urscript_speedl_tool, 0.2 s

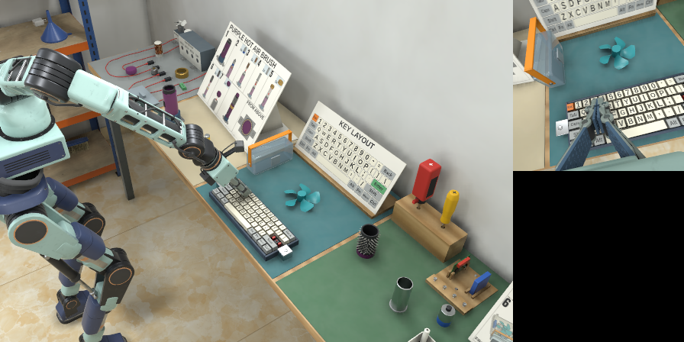R -32 1006 1088, 45 84 29, 56 -2 -83, 0. Base. Camera 1838, 0 65 76, 100 0 0

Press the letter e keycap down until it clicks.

speedl(in_tool([0.000, 0.000, 0.000, 0.00, 0.00, 0.00]), a=5)
rq_move(255)
set_base([0.000, 0.000, 0.00])
